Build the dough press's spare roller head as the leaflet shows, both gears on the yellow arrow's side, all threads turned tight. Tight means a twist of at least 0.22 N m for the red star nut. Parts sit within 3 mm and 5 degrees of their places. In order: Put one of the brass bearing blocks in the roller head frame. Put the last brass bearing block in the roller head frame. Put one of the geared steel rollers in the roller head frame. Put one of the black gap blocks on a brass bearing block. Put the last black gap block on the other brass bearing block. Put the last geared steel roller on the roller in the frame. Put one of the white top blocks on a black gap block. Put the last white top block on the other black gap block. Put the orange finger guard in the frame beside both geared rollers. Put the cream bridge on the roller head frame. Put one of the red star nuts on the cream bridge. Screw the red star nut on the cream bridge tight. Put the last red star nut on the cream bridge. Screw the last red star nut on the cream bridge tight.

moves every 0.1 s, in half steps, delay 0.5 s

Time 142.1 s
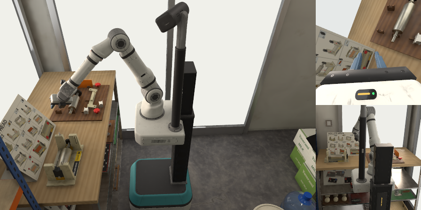C538 R346734538443576532579539547039e448632543

R472530632492550477500
R473534630492548475500
R473536630492548475500
R473536628492548475500
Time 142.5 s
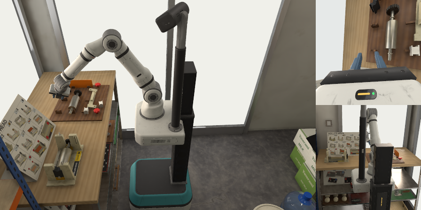C538 R339738567460580544591539513039e438637550

R473536624494546477500
R476534609495540480500
R479530591497532482500
R489528563497522488500
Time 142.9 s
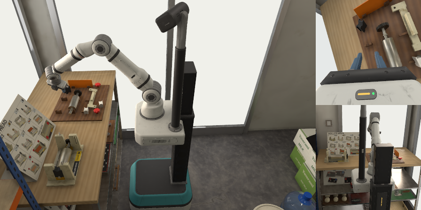C538 R333744595490588547594524477039e421649562

R497532540498514494500
R501522520
R500510506
hold
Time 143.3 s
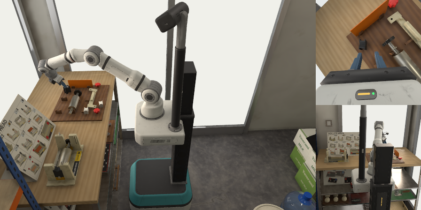C538 R328752620520589540584506446039e404674577

hold
hold
hold
hold
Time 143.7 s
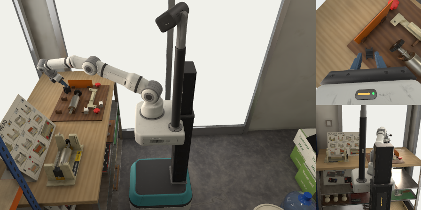C538 R327758630530589535577499436039e398692584

hold
R504504500
R508506501
R508508501500502500500
R506508502
R504510502
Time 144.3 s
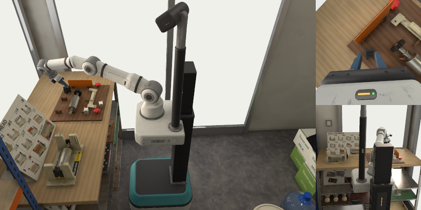C538 R327758630530589536577500437039e398692583

R502508502
R502508502
R502510502
R502512502
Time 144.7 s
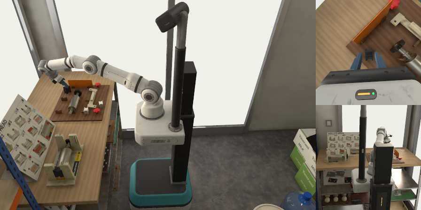C538 R328759630530589536577500436039e398690583

R504510502
R504510502
R502510502
R502510502
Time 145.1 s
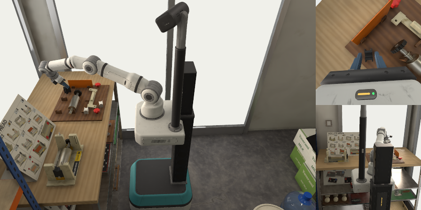C538 R328762631530589536577500436039e398691584

R502510502
R502510502
R502508502
R502504500
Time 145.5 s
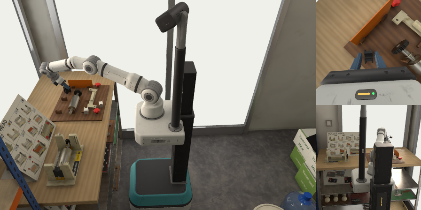C538 R329764631530589536577500436039e398691584

hold
hold
R500500500500500500462
hold
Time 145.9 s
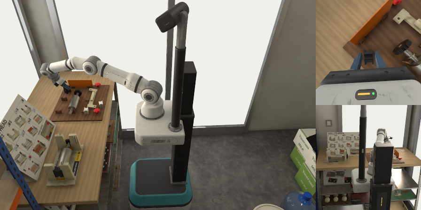C538 R329766631530589536577500436039e398692584

hold
hold
hold
hold
hold
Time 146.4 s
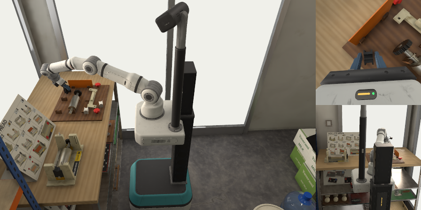C538 R329766631530589536577500436039e398692584

hold
R500472500
R502444496500498500500
R506434478502490506500
R511446457503478510500
R517458433505466516500
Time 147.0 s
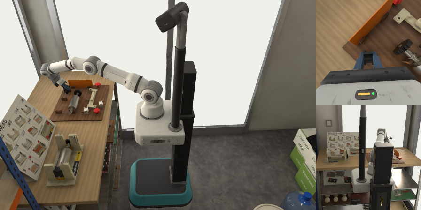C538 R329766632530589536577500436025e398692584

R522470413505458520500
R525474398504452524500
R528472384506446527500
R531470376508440529500
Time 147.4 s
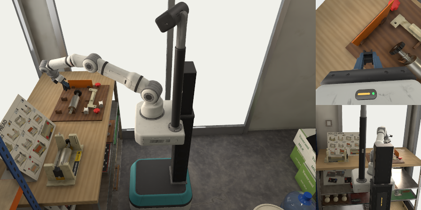C538 R330758630528589537579501438025e400685583

R533470374508438527500
R533472372509440521500
R533472372509442515500
R535472370510442507500
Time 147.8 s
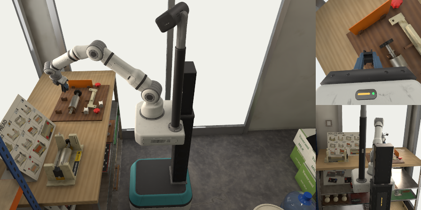C538 R333751613503589545592516464025e414658571

R537472370510442501500
R537474370510444495500
R539476370511444489500
R541474371513444483500
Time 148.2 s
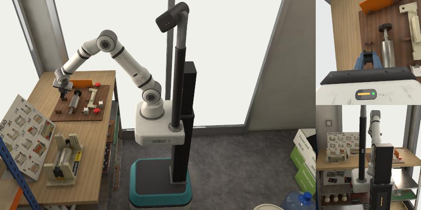C538 R340745587466583544594534507025e433640559

R541474371513444481500
R541474371514444479500
R541476371514442479500
R541476371513442481500
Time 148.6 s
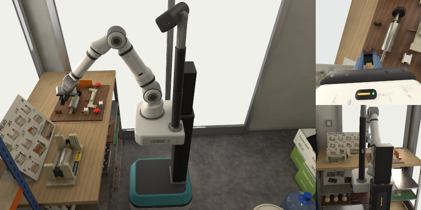C538 R347739559448579532581534547025e447632551

R543476371513442483500
R541476373513442487500
R539476378511444493500
R532484396508452495500
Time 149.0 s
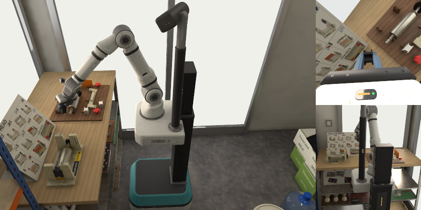C538 R356734532448583519559519579025e456628545

R524494419506462496500
R514516449502476496500
R506534478500490498500
R502534494
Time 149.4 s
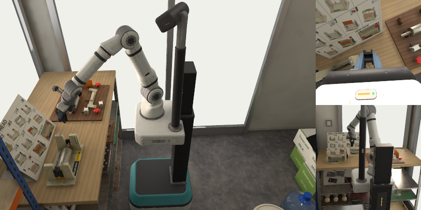C538 R365729505452588507522505597025e461627540

hold
hold
R500498502
hold
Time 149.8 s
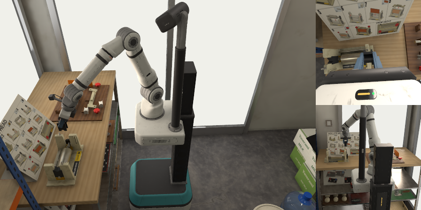C538 R370728488453588498495500600025e462628536

hold
hold
hold
hold
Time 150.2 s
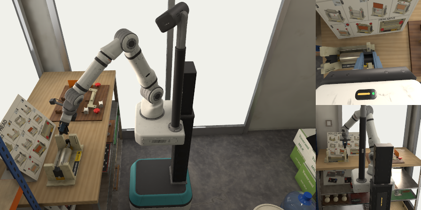C538 R371732487454589497494500600025e460629535

R500500500
R502504500
R502508500
R502510500
R502510502
R504510502
R502508502
R502508500
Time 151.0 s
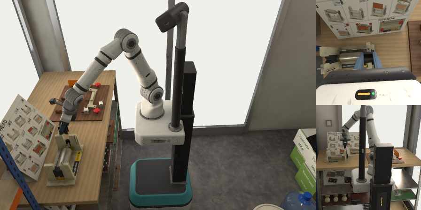C538 R371732487454589497494500600025e460629535

R500510500
R500510500
R500508500
R500508500
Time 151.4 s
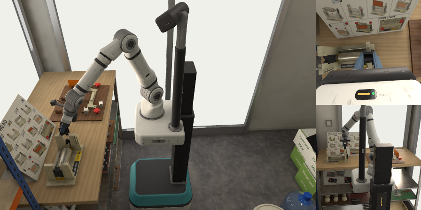C538 R371734487454589497494500600025e459629534

R500508500
hold
hold
hold
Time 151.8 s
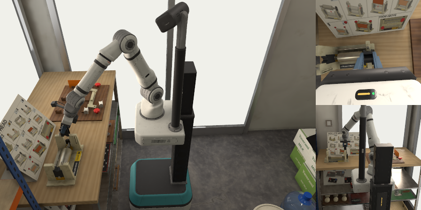C538 R371737487454589497494500600025e458630534

R502518500
R502538500
R502550500
R502548500
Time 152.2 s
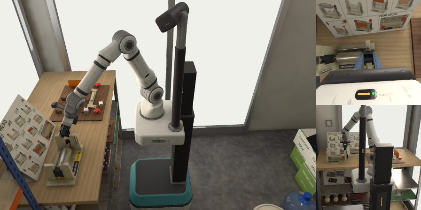C538 R371738487454589497494500600025e458630533

R502548500
R502548500
R502546500
R502538502
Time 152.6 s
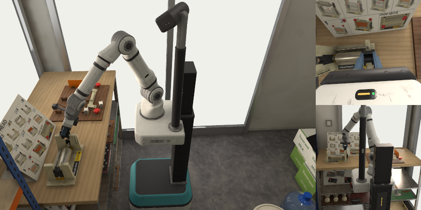C538 R371742487453588497494500600025e456631532

R502524502
R502508500
hold
hold
